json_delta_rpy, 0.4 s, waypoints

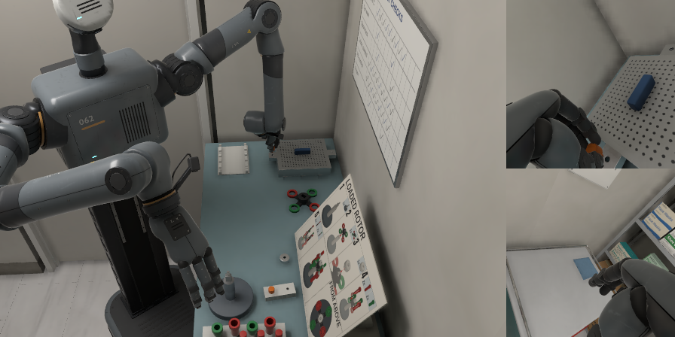R 628 -55 471, 0 0 -100, 100 0 0, 96, tips 17 -13 122, 29 106 123, 6 107 125, -18 107 121. L 58 556 81, -2 3 -100, 52 -86 -4, 8, tips 16 -36 123, 25 -60 124, 6 -59 124, -13 -42 57. Base. Camera 1101 -245 1175, -61 42 -67, 58 81 -2

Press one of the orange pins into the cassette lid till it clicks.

{"right": {"position": {"x": -0.4, "y": -0.5, "z": 0.2}}, "left": {"position": {"x": 1.5, "y": -0.2, "z": -2.8}, "rotation": {"roll": 0.5, "pitch": -0.2, "yaw": 0.5}, "grip": 0.00, "thumb": {"thumb_x": 3.4, "thumb_y": -26.4, "thumb_z": -11.5}, "index": {"index_x": -1.0, "index_y": 14.1, "index_z": -5.2}, "middle": {"middle_x": 0.0, "middle_y": 13.7, "middle_z": -6.5}, "ring": {"ring_x": 0.2, "ring_y": 0.8, "ring_z": 0.4}}}
